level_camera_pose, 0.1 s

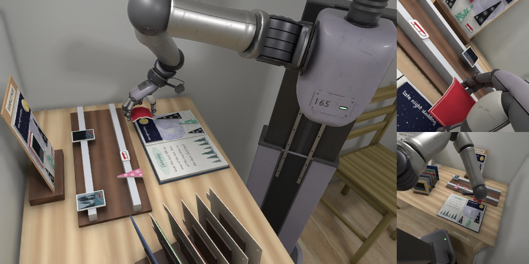R -121 553 782, 0 100 0, -93 0 -38, 62, tips 12 2 105, 20 78 106, 5 76 105, -8 34 53. Base. Camera 623, 7 61 79, 99 -11 0
R470638446500600500407500462062t500500500i500500500m500500500r500500500 B500500500

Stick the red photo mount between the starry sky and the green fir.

R488639445500600500408500461062t501500500m500499500
